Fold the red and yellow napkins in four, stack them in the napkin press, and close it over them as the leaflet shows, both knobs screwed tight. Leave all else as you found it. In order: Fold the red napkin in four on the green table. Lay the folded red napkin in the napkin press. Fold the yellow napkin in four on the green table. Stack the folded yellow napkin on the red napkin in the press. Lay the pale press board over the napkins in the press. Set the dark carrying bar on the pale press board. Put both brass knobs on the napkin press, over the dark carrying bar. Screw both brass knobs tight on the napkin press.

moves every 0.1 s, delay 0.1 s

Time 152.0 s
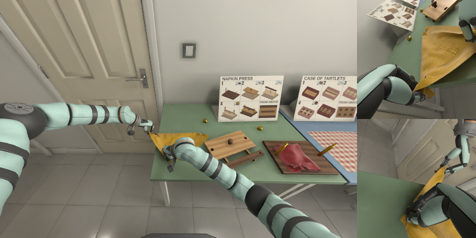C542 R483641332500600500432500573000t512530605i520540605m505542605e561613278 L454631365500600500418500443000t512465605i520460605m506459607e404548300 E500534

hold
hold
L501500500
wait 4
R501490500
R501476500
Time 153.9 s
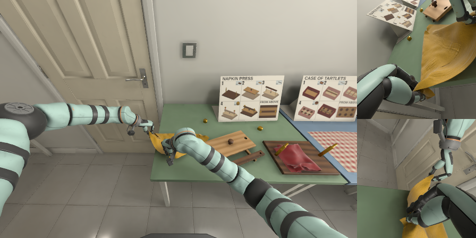C542 R484628331500600500431500573000t512530605i520540605m505542605e560610281 L455631365501600501420501440000t512465605i520460605m506459607e404548299 E500534

R520472503500492501500 L507468492509474492500
R522472504500492501500 L507467491508475492500e534445497
R525469506500491500500 L507465489505477495500e531452493
R527465507500490500500 L507463486501480499500e524459489
R530460507500489500500 L511458481497485501500e517459483
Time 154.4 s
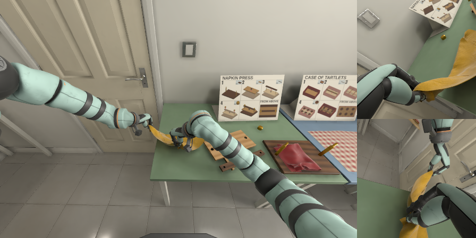C542 R495612335500600500420500561000t512530605i520540605m505542605e569603287 L458612361509598517456519412000t513465605i520459605m506461606e415519296 E500534

R534458507500489499500 L515457475494489502500e515461479
R535455505500489499500 L518454470491492503500e515459474
R534453501499489500500 L518452467490495503500e514460470
R529453493499491500500 L515452465492497502500e510463466
R522454485500493500500 L511453462494498502500e498470465
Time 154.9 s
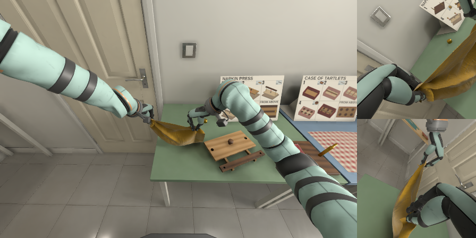C542 R513588337500600500410500543000t512530605i520540605m505542605e582587293 L465589346502600506473506404000t513465605i521459605m506461606e422496283 E500534

R514455476500496500500 L507454458495499501500e478481466
R508455468 L503455455e462492468
R504456463i498495498 L500456455e454502471
R503459464 L499458458499501500500e457508475
R501475477 L499473474e474508487
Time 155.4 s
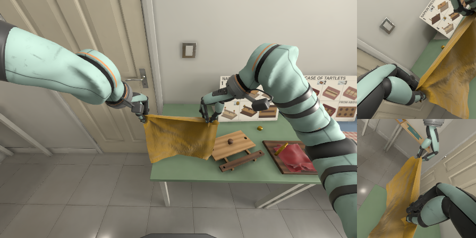C542 R520562320500600501408499538000t512530605i520540605m505543606e596564294 L467563320500600500475500403000t513465605i521459605m506461606e404488261 E500534

R501492492 L501489492
R501500500499499500500
L501499501
hold
R499498497
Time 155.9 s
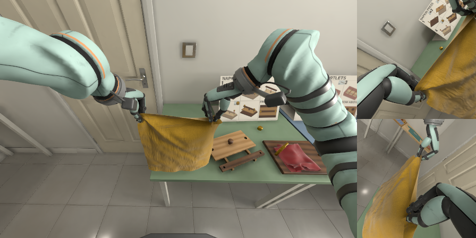C542 R520560318500600500407500537000t512530605i520540605m505543606e596562293 L467560318500600499474499403000t513465605i521459605m506461606e401489259 E500534

hold
hold
hold
hold
hold
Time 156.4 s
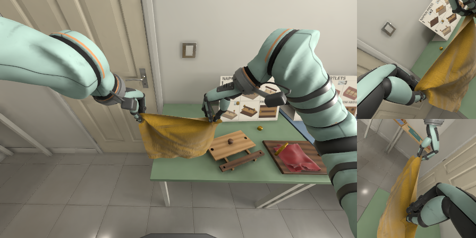C542 R520560318500600500407500537000t512530605i520540605m505543606e596562294 L467560318500600500474500403000t513465605i521459605m506461606e401489260 E500534

hold
hold
hold
hold
hold
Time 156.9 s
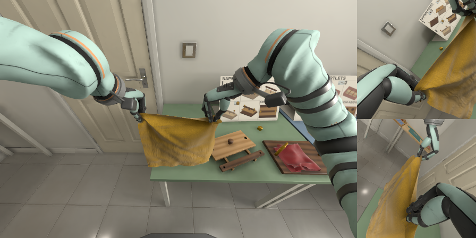C542 R520560318500600500407500537000t512530605i520540605m505543606e596562294 L467560318500600500474500403000t513465605i521459605m506461606e401489260 E500534

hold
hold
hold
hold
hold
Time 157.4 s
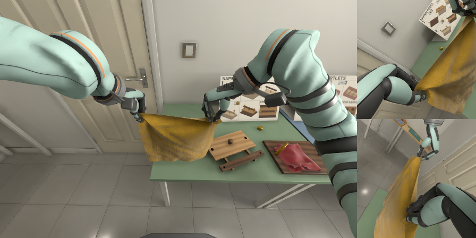C542 R520560318500600500407500537000t512530605i520540605m505543606e596562294 L467560318500600500474500403000t513465605i521459605m506461606e401489259 E500534

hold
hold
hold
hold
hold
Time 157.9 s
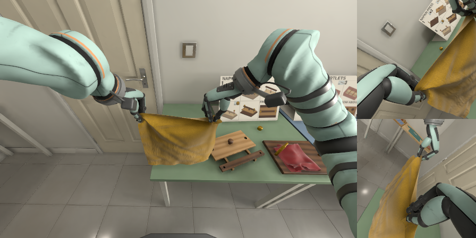C542 R520560318500600500407500537000t512530605i520540605m505543606e596562294 L467560318500600500474500403000t513465605i521459605m506461606e401489259 E500534

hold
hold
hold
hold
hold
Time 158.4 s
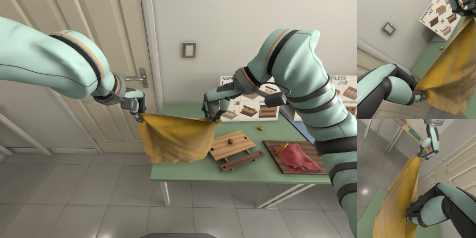C542 R520560318500600500407500537000t512530605i520540605m505543606e596562294 L467560318500600500474500403000t513465605i521459605m506461606e401489259 E500534

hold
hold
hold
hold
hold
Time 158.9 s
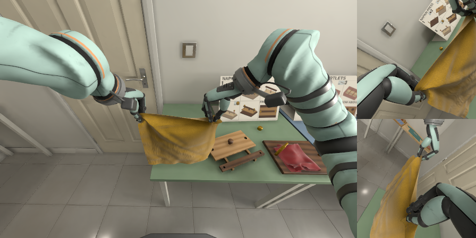C542 R520560318500600500407500537000t512530605i520540605m505543606e596562294 L467560318500600500474500403000t513465605i521459605m506461606e401489259 E500534

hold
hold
R498508482495500500500 L498508484488505499500e485516510
R496518466490500500500 L496519468476510498500e474529518
R496526465490500500500 L495526466475511497500e479528518
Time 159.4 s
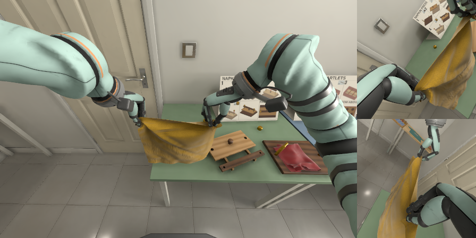C542 R519564311500600493407502537000t512530605i520540605m505543606e598564292 L466565311500598482467483407000t513465605i521459605m506461606e395495263 E500534

R496531470491500500500 L496531471479509497500
R498540478494500500500e503533488 L498540479486506498500
R500547486497500500500e501542485 L500546486492503499500
R501550493e500545481 L501550493
R500550499e497545478 L500550499
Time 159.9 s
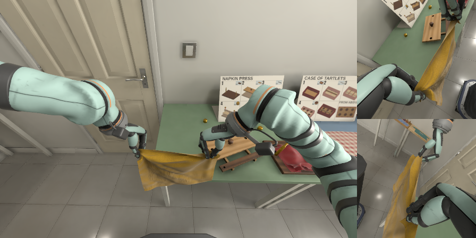C542 R518585301500599484407506537000t512530605i520540605m505543606e600577287 L465585301500592461458464417000t513464605i521458605m506461606e394502271 E500534

R500546509e492541479 L500546508
R500540518e489534484 L500541518
R500532527e486526491 L499534528502500500500
R500524535502500500500e483517498 L499525535504500500500
R500515542503500500500e482509506 L500515541507500499500
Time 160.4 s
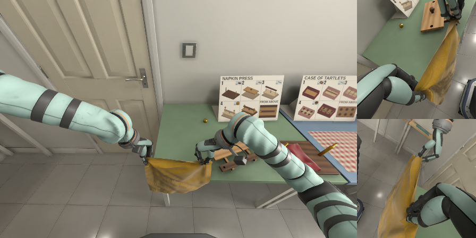C542 R518608311500599484407506537000t512530605i520540605m505543606e595598277 L465608311499592461458465417000t513464605i521458605m506461606e400513286 E500534

R500507545504500499500e481502512 L500507545510500499500
R500502547505500499500e479498515 L500503547511500500500
R500500548506501500500e479496517 L499501547511500500500
R501501548505501500500e478495517 L500501548511499500500
R501501549505500500500 L500501548511499500500
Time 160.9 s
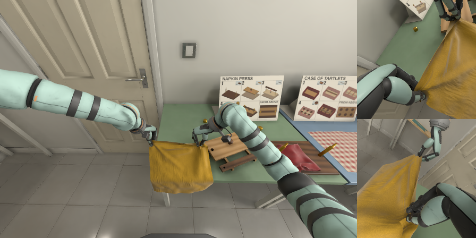C542 R519613339500600490407504537000t512530605i520540605m505543606e583599285 L465613339499598479458480412000t513464605i521459605m506461606e406522294 E500534

R500499549506500500500 L500501548511500499500
R500499548506501500500 L499501548511500499500m498509495
R500499548506501500500 L499501547511500500500
R500499544505500500500 L500501544511500500500e515518511
R500498527 L500499527
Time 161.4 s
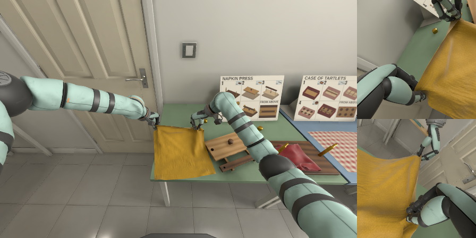C542 R519615363500600497407501537000t512530605i520540605m505543606e572592293 L465615363500600495457495410000t513465605i521459605m506461606e410529299 E500534

L499497509504499500500
L500497500
L500497498501500500500
hold
R501498500501500500500 L500499499
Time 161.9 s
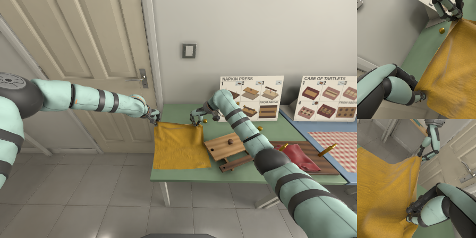C542 R519615368500600499407500537000t512530605i520540605m505543606e568589297 L465615368500600500458500409000t513465605i521459605m506461606e413532301 E500534

hold
hold
hold
hold
R503502487500487500500 L502503484500494500500
R506505475500475499500 L504508470500487500500
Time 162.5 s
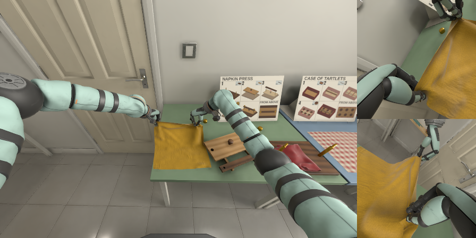C542 R519616366500600500405500530000t512530605i520540605m505543606e569589296 L466616366500600499461499408000t514465605i521459605m506461606e413531300 E500534

R507506469500475497500 L505509465500483500500
R505507466499479494500 L504509464500480500500
R503508463499486490500e509512492 L503509463500476499500
R502510460499493486500 L502509462500473499500
R501511459499497483500 L502509462500472500500
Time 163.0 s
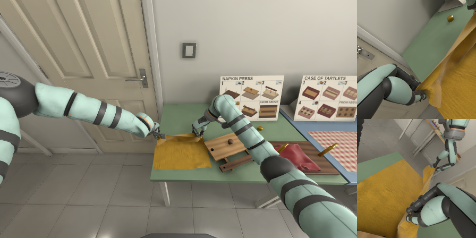C542 R522620347515599501401515498000t512530605i520540605m505543606e575595291 L468621346500600500501500400000t514465605i521458605m506462605e413531300 E500534

R501511459499499483500 L503510462500473500500e527501508
R502514462499500486500 L502513465500478500500
R502518466499500490500 L502516469499484501500
R501521471500500494500 L501519473499490500500
R501523476e503518483 L500521478e506521506
